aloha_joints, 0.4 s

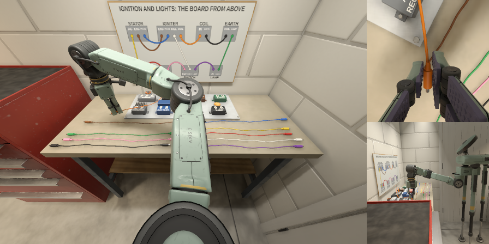R joints 7 107 -79 79 -79 103 138, 707 321 81, 7 0 -100, -89 -45 -6, 11. Torso joints 482. Base. Head 0 43. Camera 239 0 437, 73 0 -68, 0 -100 0
[0.121, 1.862, -1.370, 1.380, -1.383, 1.798, 2.404, 0.09, 0.482, 0.000, 0.000, 0.000, 0.001, 0.750]

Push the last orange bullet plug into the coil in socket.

[0.303, 1.945, -1.285, 1.485, -1.486, 1.786, 2.131, 0.00, 0.482, 0.000, 0.000, 0.000, 0.001, 0.750]
